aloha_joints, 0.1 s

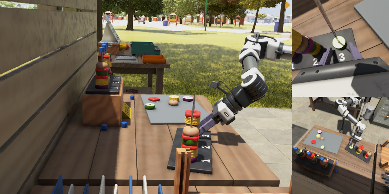R joints 52 98 -104 111 -134 78 100, 839 -66 37, 61 -36 -71, -51 -86 0, 53. Torso joints 571. Base. Camera 1359 780 403, -34 -90 -26, -94 34 3
[0.904, 1.705, -1.814, 1.935, -2.337, 1.361, 1.748, 0.48, 0.571, 0.000, 0.000, 0.000]

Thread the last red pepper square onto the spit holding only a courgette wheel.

[0.942, 1.723, -1.796, 2.004, -2.318, 1.397, 1.767, 0.48, 0.570, 0.000, 0.000, 0.000]
